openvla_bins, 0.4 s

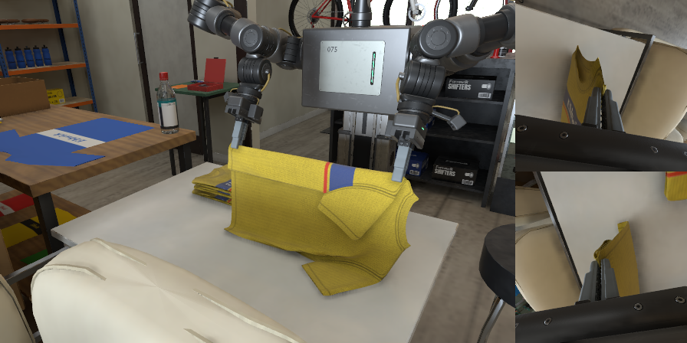R -57 -73 1022, -24 97 -1, 52 14 84, 4. L 294 10 781, -24 97 -1, -53 -14 -84, 4. Base. Camera 560, -3 -93 -37

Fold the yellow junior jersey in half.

136 136 143 128 128 128 12 136 136 143 128 128 128 5 128 128 128
